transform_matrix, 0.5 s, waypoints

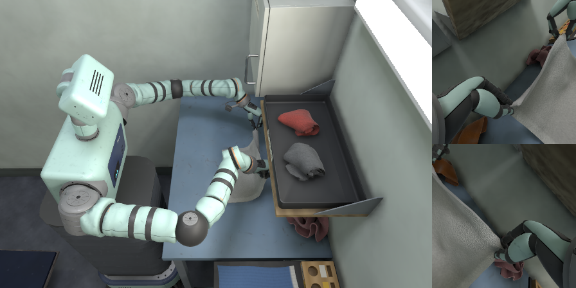R 625 16 147, 18 4 -98, 96 21 18, 0, tips 11 30 105, 18 43 106, 4 42 106. L 615 261 148, 10 -24 -96, -95 27 -17, 0, tips 11 -30 105, 18 -43 106, 3 -42 106. Base. Camera 464 -589 1072, -2 63 -77, 100 0 -2
right matrix: -0.211 0.961 0.178 0.625 0.977 0.207 0.040 0.016 0.002 0.182 -0.983 0.147; gripper: 0.000; thumb: 0.011 0.030 0.105; index: 0.018 0.043 0.106; middle: 0.004 0.042 0.106
left matrix: -0.304 -0.947 0.103 0.615 -0.931 0.272 -0.245 0.261 0.204 -0.170 -0.964 0.148; gripper: 0.000; thumb: 0.011 -0.030 0.105; index: 0.018 -0.043 0.106; middle: 0.003 -0.042 0.106
base: 0.000 0.000 0.000

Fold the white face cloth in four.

right matrix: -0.211 0.955 0.206 0.620 0.977 0.206 0.047 0.014 0.002 0.211 -0.977 0.139; thumb: 0.019 0.069 0.083; index: 0.016 0.019 0.091; middle: 0.004 0.027 0.097
left matrix: -0.316 -0.939 0.138 0.609 -0.930 0.277 -0.243 0.260 0.190 -0.205 -0.960 0.141; thumb: 0.018 -0.070 0.082; index: 0.015 -0.018 0.091; middle: 0.004 -0.029 0.097
